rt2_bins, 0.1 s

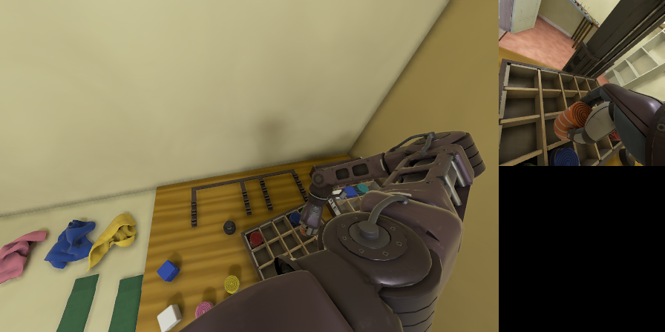R 181 -347 956, 0 -1 -100, -62 79 0, 35, tips 13 14 105, 20 62 106, 5 62 105, -9 34 55, -18 33 49. Base. Camera 115 -43 1586, 54 -32 -78, -52 -85 0

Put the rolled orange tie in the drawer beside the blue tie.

0 127 128 123 128 128 128 151 128 128 128 128 128 128 128 128 128 128 128 128 128 128 128 128 128 128
